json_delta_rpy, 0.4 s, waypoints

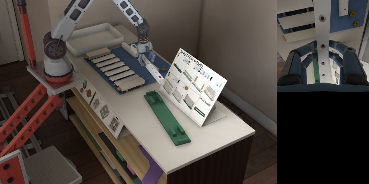R 718 -224 180, 11 -3 -99, 95 -28 11, 21, tips 19 -18 145, 18 19 146, -18 19 146, -18 -18 145. Base. Camera -586 -1760 1404, 51 63 -58, 78 -63 0

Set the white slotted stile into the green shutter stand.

{"arm": {"position": {"x": -54.0, "y": -139.4, "z": -22.2}, "rotation": {"roll": -0.4, "pitch": -1.1, "yaw": -1.2}, "grip": 0.05, "thumb": {"thumb_x": -0.1, "thumb_y": 33.1, "thumb_z": -19.9}, "index": {"index_x": 0.0, "index_y": -47.1, "index_z": -32.0}, "middle": {"middle_x": 0.0, "middle_y": -47.0, "middle_z": -32.3}, "ring": {"ring_x": 0.0, "ring_y": 45.3, "ring_z": -31.1}}, "base": {"forward": 0.0, "left": -0.1, "turn_left": 0.0}}
